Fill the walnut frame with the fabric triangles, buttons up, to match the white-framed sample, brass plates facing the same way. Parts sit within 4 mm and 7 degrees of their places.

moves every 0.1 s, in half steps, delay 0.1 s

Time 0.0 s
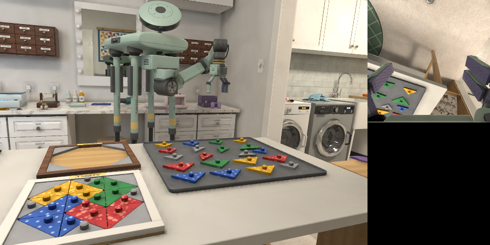C511 R546522583500600500575500566120e537483670

hold
B504501497
B515502489
B531503478
B545505469
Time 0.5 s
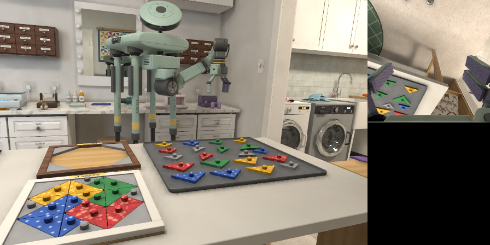C511 R547522579500600499577500564120e538483668

B555506462
B561506457
B561505457
B556505461
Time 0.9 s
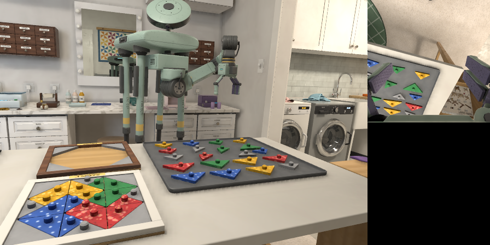C511 R554522550500600500583500555120e554483642

B547505467
B535504474
B520502485
hold
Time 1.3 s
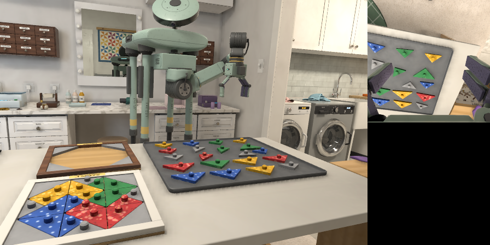C511 R557523527500600500588500548120e567482617

hold
hold
hold
hold
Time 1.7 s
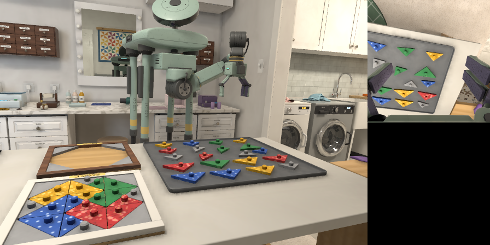C511 R557522527500600500588500547120e567482614

hold
hold
R494504480500500500460
R488508459500500500460
R480512436500498500460e535506426
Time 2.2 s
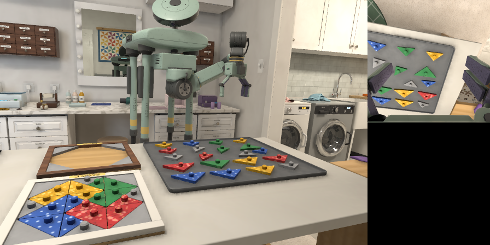C511 R557523526500600500588500547119e568482613

R474514418500498500460e540508408
R469518402500498500460
R466520397500500500460
R466520397498500500460e520504388
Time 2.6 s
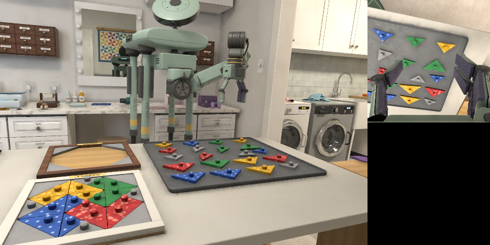C511 R552526510500600501588500548088e574482595

R468522395498498500460e519520382
R468524397498498498460e507516387
R466526397498498498465e496506392
R466528397e488504397
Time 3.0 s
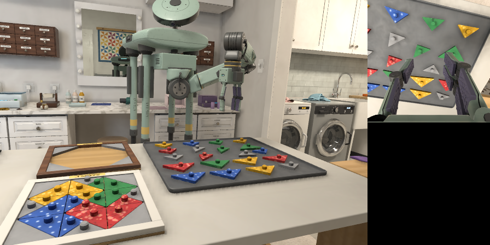C511 R545530488500600501587500549052e577483571

R468532397e482504399
R470536398e479510404
R468540399e475516404
R471546404498498500500e473524410
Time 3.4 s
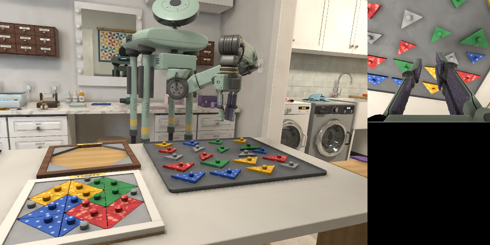C511 R538537467500600501587499550026e574484549

R471554408
R477562422
R482568437
R490562463498498500500
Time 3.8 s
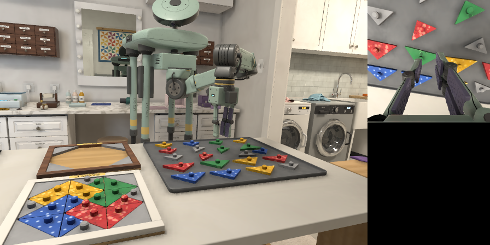C511 R532548448500600501586500550026e568490531

R496552480
R501530494
R500510498
R500500500
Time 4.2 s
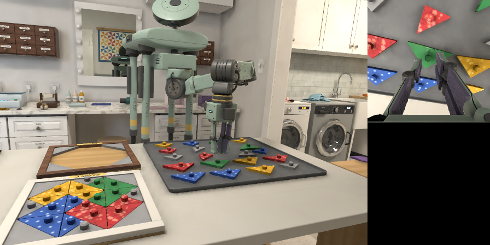C511 R531558443500600501586500551026e567496526

hold
R502504500
R500524498
R498542498
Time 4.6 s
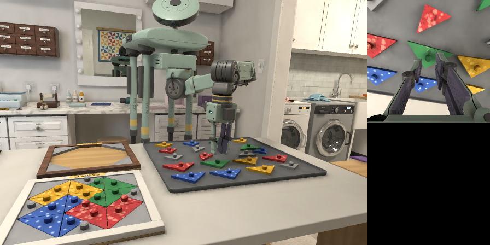C511 R531558443500600500586500551026e567496526

R498540498
R500522498
hold
R500502500
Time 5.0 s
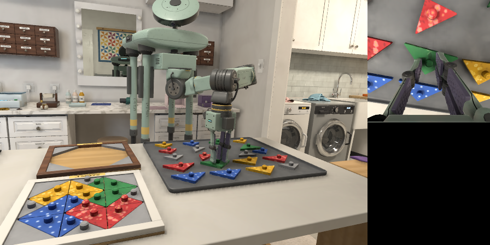C511 R531565442500600500586500551026e567499525

hold
hold
R500500500500500500474
hold
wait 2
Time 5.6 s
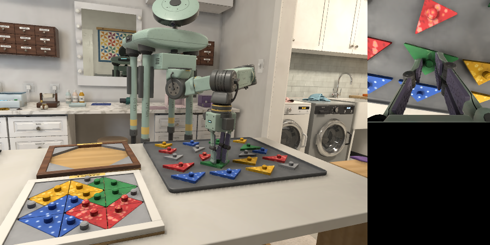C511 R531565442500600500586500551017e567499525

hold
hold
hold
hold
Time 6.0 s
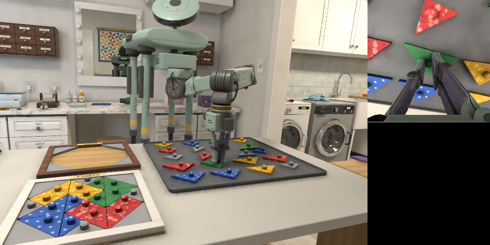C511 R531565442500600500586500551013e567499525

R500496500
R500482500
R496466502
R476456506500508500500
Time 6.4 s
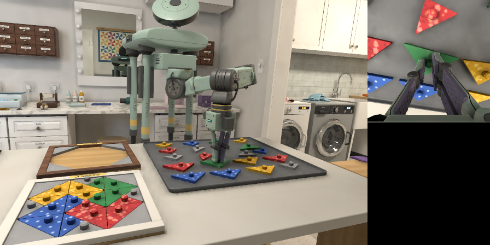C511 R531564442500600500586500551013e567499525

R453456512500514500500
R423464519500518498500
R404472525500518500500
R394480528500518500500
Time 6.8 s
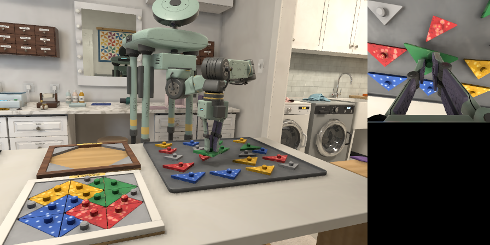C511 R522556445500600500590500544013e565494524

R392486528500518502500
R392490528500518500500
R392492528502518500500
R390494530502520502500
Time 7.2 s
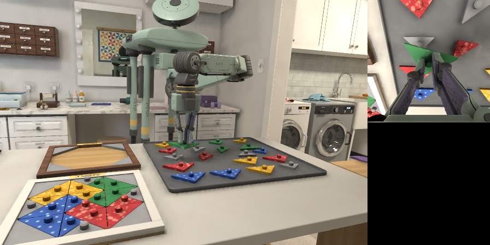C511 R500552450501600499595500532013e560491518

R392496528500518502500
R392498528500518502500
R392500528500518500500
R392502528500518500500
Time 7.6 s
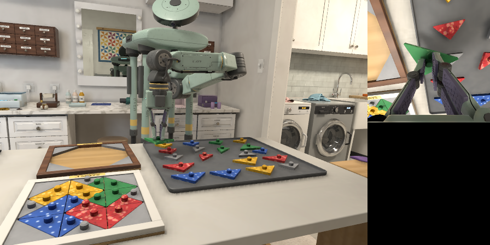C511 R474551457500600500598500517013e547489507

R390504528500518500500
R394506528500518502500
R396508528500518502500e428496463
R402514525500518502500
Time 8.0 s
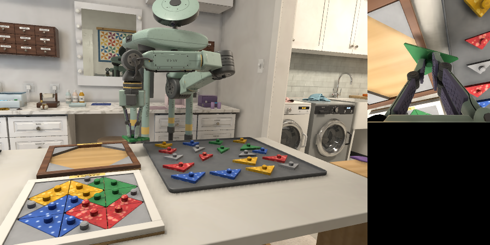C511 R454552462501600500600499506013e536489500

R410518523500518500500
R433524518500516500500
R455522512500514502500
R476516506
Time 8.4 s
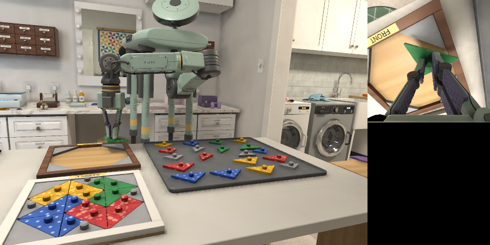C511 R436556467501600500600499493013e522490493

hold
hold
hold
R499506506500502500500
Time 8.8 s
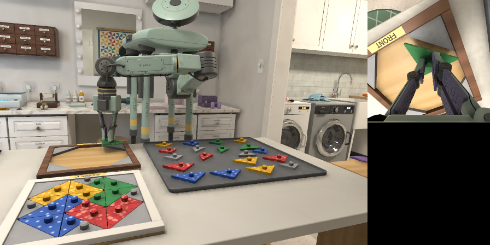C511 R433558468500600500599500490013e520492492

R497514512498504500500
R497520510
R498522504500502500500
R500522500
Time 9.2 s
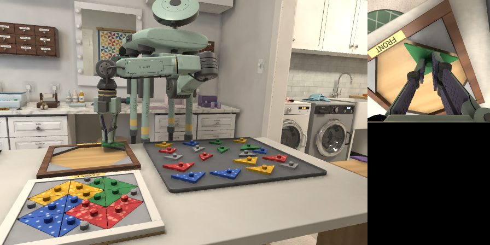C511 R433560469500600499599500488013e520492492

R500518500
R502514502
R502510502
R500508502
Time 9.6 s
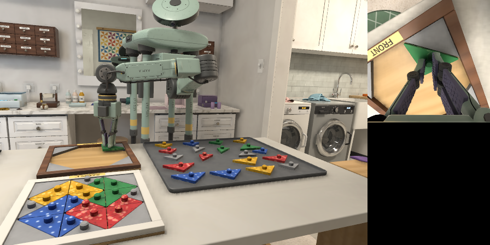C511 R433564470500600500599500488013e520494492

R500504500
hold
hold
R500500500500500500513
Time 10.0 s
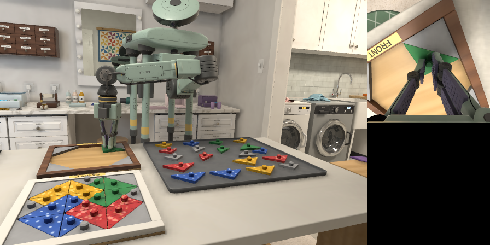C511 R433565470500600500599500488013e520495491

hold
hold
hold
hold
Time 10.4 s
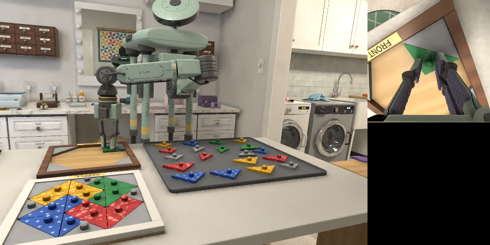C511 R433565470500600500599500488026e520495491

hold
R500494500
R500482500
R512468497
R531458491500498500500
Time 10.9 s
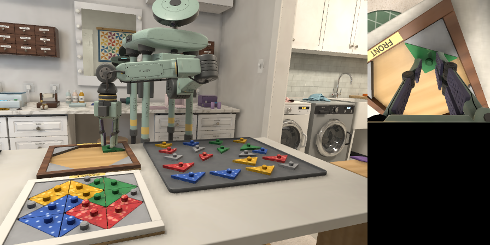C511 R433563470500600500599500488026e520494492

R559460484500496500500
R586466478500496500500
R600478475500496500500
R606484472
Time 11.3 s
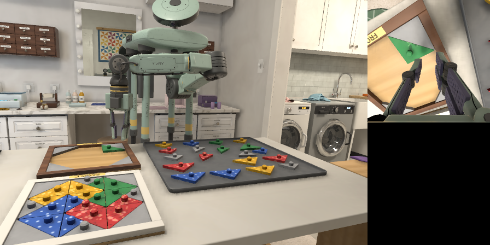C511 R447555466500600499599500490026e530491496

R604492472502496498500
R608496472502496498500
R606502472500496500500
R608506472500496500500
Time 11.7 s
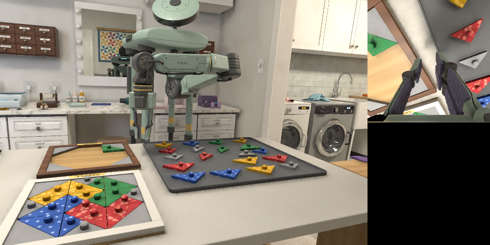C511 R469553461500600500600500492026e545491505

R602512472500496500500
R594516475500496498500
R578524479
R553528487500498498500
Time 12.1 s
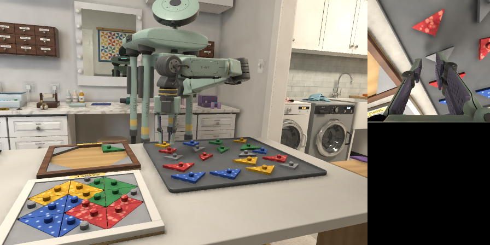C511 R489556455500600500600500495026e557494514

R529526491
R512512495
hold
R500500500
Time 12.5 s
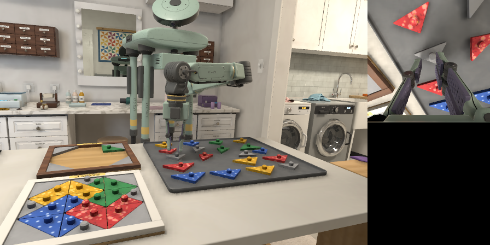C511 R495560454500600500600500496026e560497516

hold
hold
R531494527500498500500
R557490551
